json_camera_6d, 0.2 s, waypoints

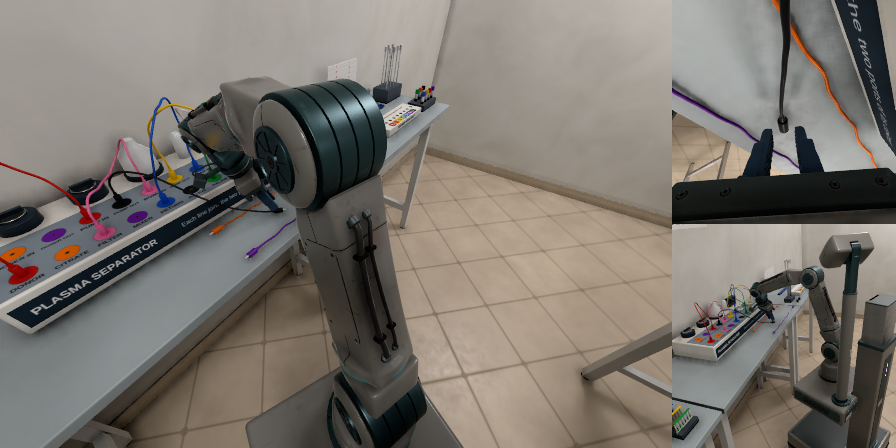R -165 -57 655, 35 52 77, -39 -67 63, 24. Base. Camera 452, 0 -73 -69
{"arm": {"position": [-0.165, -0.057, 0.655], "rotation": [-0.850, 0.527, 0.031, -0.392, -0.669, 0.632], "gripper": 0.024}, "base": [0.000, 0.000, 0.000]}

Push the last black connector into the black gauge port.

{"arm": {"position": [-0.160, -0.047, 0.668], "rotation": [-0.840, 0.542, -0.009, -0.416, -0.634, 0.653], "gripper": 0.024}, "base": [0.000, 0.000, 0.000]}
